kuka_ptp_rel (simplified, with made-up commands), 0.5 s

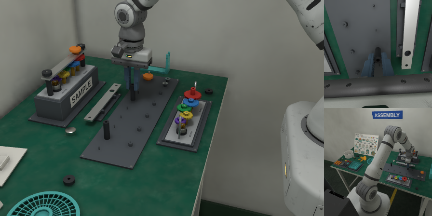R joints 17 44 96 0 41 75, 609 -164 56, 0 0 -100, 100 -3 0, 15. Torso joints 511. Base. Camera 307 709 568, 19 -82 -54, -97 -25 3

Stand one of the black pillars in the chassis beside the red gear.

PTP_REL {A1 4.00, A2 -11.34, A3 12.19, A4 -0.02, A5 -0.82, A6 -3.99}
GRIP(0.0)
